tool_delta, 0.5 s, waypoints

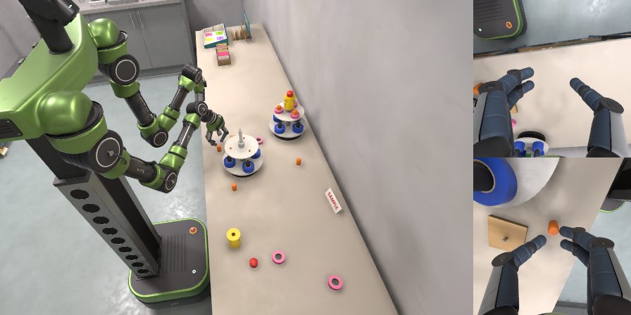R -165 975 1026, 0 100 0, -92 0 -40, 20, tips 0 -18 143, 12 19 145, -12 20 145. L -257 911 1271, 0 100 0, 10 0 100, 56, tips 0 37 145, 12 -36 147, -12 -36 147. Base. Camera 1044, -5 73 68, 100 7 0

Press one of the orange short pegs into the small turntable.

R500500505500500500510t500494502i500504502m500504502 L500500500500500500501t500500500i500500500m500500500 B500500500
